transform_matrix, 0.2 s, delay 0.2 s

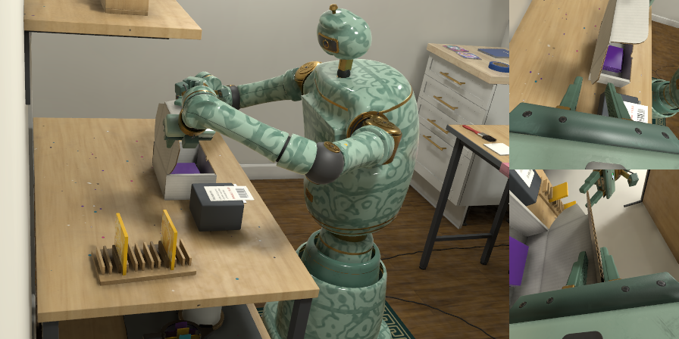R 584 -28 207, 54 84 -3, 5 0 100, 23. L 620 200 205, 5 -70 -71, -100 -5 -2, 40. Base. Camera 907 1595 828, -30 -85 -43, -95 27 13
right matrix: -0.838 0.051 0.543 0.584 0.543 0.000 0.840 -0.028 0.043 0.999 -0.028 0.207; gripper: 0.023
left matrix: 0.024 -0.999 0.046 0.620 -0.710 -0.049 -0.702 0.200 0.703 -0.016 -0.711 0.205; gripper: 0.040
base: 0.000 0.000 0.000

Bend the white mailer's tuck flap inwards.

right matrix: -0.713 0.532 0.456 0.594 0.549 0.020 0.835 -0.034 0.436 0.846 -0.306 0.224; gripper: 0.041
left matrix: 0.024 -0.999 0.046 0.619 -0.710 -0.049 -0.702 0.200 0.704 -0.016 -0.710 0.205
